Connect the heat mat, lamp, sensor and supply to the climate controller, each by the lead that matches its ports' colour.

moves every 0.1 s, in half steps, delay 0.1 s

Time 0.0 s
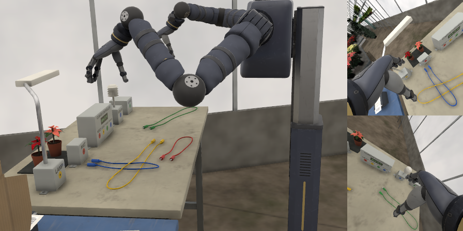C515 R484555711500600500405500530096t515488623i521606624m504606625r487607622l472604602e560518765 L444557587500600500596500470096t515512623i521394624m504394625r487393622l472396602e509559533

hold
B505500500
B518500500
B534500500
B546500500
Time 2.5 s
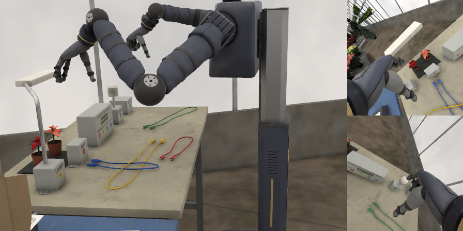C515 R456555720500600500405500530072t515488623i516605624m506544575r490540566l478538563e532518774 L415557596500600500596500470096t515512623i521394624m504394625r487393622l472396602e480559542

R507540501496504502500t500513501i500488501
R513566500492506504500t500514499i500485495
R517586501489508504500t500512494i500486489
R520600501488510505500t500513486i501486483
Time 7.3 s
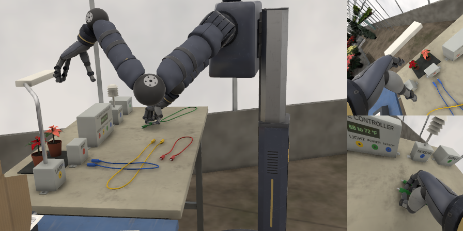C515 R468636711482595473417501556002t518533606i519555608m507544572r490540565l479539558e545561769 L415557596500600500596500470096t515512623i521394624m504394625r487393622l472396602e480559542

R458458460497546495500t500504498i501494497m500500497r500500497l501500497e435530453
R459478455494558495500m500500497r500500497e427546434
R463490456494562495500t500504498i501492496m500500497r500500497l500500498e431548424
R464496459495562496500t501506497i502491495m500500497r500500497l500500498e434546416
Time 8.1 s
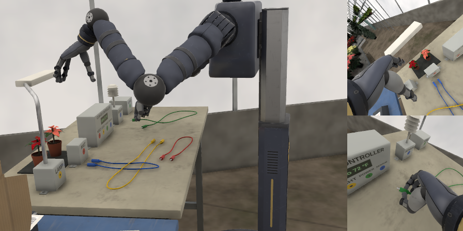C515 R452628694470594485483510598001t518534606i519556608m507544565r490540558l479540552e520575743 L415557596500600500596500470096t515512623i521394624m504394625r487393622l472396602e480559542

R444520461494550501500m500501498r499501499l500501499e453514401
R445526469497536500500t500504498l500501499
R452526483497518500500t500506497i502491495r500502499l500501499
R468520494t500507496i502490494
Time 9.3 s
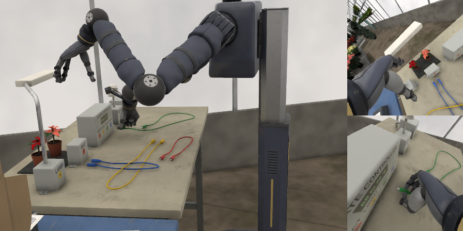C515 R436634687467594492517514597002t518534606i519556608m507545563r490543556l478542551e508577718 L415557596500600500596500470096t515512623i521394624m504394625r487393622l472396602e480559542

R464504506
R468502504e480480481
R475500505e481480489
R481498505e482480493
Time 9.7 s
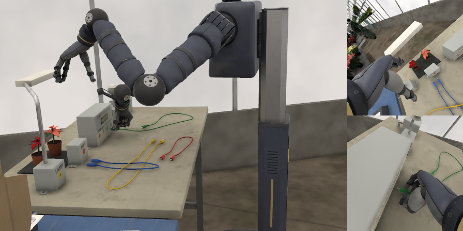C515 R429635689468594493519514597002t518534606i519556608m507545563r490543556l478542551e504574713 L415557596500600500596500470096t515512623i521394624m504394625r487393622l472396602e480559542

R483500504e485484493
R483498502e486484491
R485498503t501504498i502492496e487486494
R485498503t502505497i502491495e490488494
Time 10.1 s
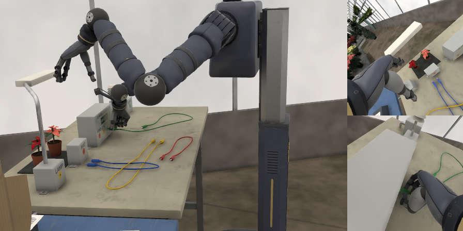C515 R426635689468594493519514597001t517534606i518556608m507545563r490543556l478542551e501570711 L416557596500600500596500470096t515512623i521394624m504394625r487393622l472396602e480559542

Rt502507497i502490494e494494498
Rt503508496i502488493
R493500502500500500500t503509495i502487492
Rt503510495i503486492
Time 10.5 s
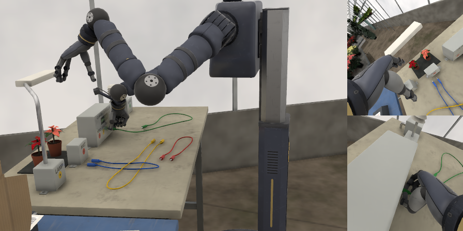C515 R426635689468594493520514597001t516534606i519556608m507545563r490543556l478542551e500569711 L416557596500600500596500470096t515512623i521394624m504394625r487393622l472396602e480559542

R490500502500498500500t504518489i504480485m500500501r500500501
R486500504500492500500t505523485i505475480
R482500506500492500500e490486502
R476498506t506524484i506474479m500500499e485480496
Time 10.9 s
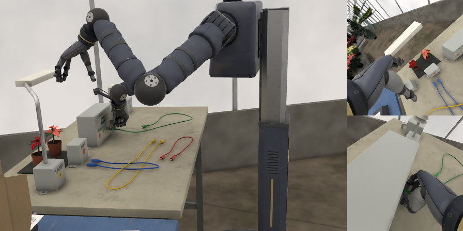C515 R425635689468594492517514598000t516535605i519555608m507545564r490543556l478542551e500569712 L416557596500600500596500470096t515512623i521394624m504394625r487393622l472396602e480559542

R470498508t505525483i506474480r500500499e485480487
R464500509
R467500509
R472500508
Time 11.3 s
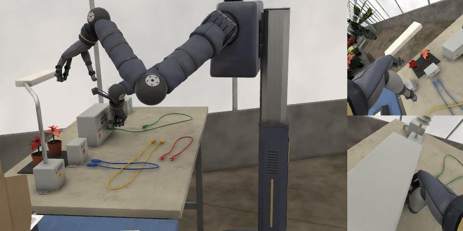C515 R422634690468594492516514598000t512536605i519556608m507545563r490543556l478542551e498566711 L416557595500600500596500470096t515512623i521394624m504394625r487393622l472396602e480559542

R488504505502500504500
R496504505503500513500
R504506501502502517500
R510506501503502518500
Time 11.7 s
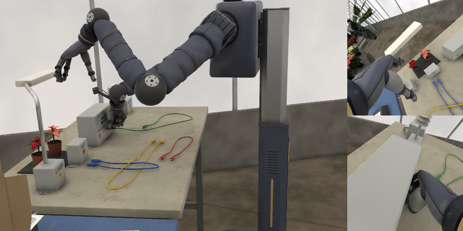C515 R422634690462592493516514598000t513536605i519556608m507545562r490543556l478542551e499567711 L416557595500600500596500470096t515512623i521394624m504394625r487393622l472396602e480559542

R511506499503500513500
R510504501501500506500
L503498500
hold
